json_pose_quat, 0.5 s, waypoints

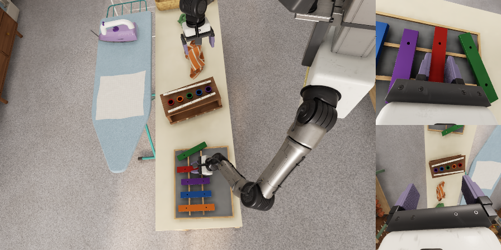R 515 69 600, -6 25 -97, 82 57 10, 94. L 497 443 39, 77 28 -57, 34 -94 0, 31. Base. Camera 190 682 1483, 27 -30 -92, -93 -32 -17
{"right": {"position": [0.515, 0.069, 0.600], "rotation": [0.084, -0.454, -0.881, -0.100], "gripper": 0.094}, "left": {"position": [0.497, 0.443, 0.039], "rotation": [0.078, -0.873, -0.153, -0.456], "gripper": 0.031}, "base": [0.000, 0.000, 0.000]}

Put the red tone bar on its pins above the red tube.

{"left": {"position": [0.508, 0.430, 0.085], "rotation": [0.069, -0.876, -0.129, -0.460], "gripper": 0.020}}
